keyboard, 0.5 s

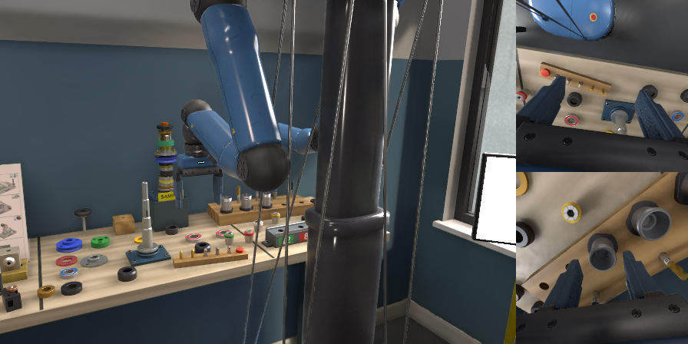R 40 427 1514, 0 100 0, -100 0 5, 56. L -149 326 1016, 0 100 0, -89 0 -46, 94. Base. Camera 548, 0 24 97, 100 -2 0

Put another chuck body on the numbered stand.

R> f39
